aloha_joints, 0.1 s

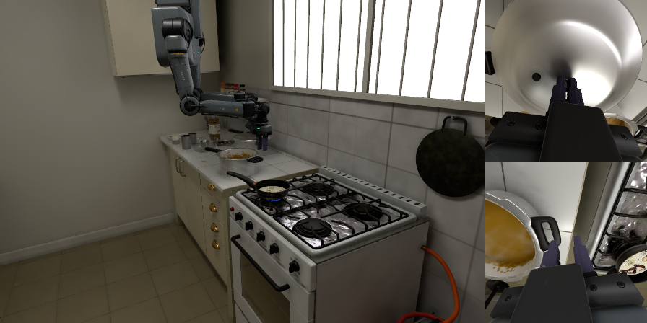R joints 1 1 -10 88 -17 -88 -21, 426 -164 170, 0 0 -100, 74 -67 0, 26. L joints -9 1 -5 99 19 -90 23, 376 240 179, 1 0 -100, 60 -80 1, 8. Torso joints 786. Base. Camera 381 -1776 607, -4 95 -30, 100 3 -4
[-0.159, 0.010, -0.089, 1.730, 0.337, -1.565, 0.402, 0.08, 0.018, 0.010, -0.167, 1.527, -0.298, -1.540, -0.373, 0.28, 0.786, 0.000, 0.000, 0.000]

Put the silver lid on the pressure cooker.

[-0.182, 0.046, -0.253, 1.762, 0.447, -1.568, 0.582, 0.01, 0.020, 0.010, -0.168, 1.525, -0.298, -1.539, -0.372, 0.28, 0.786, 0.000, 0.000, 0.000]
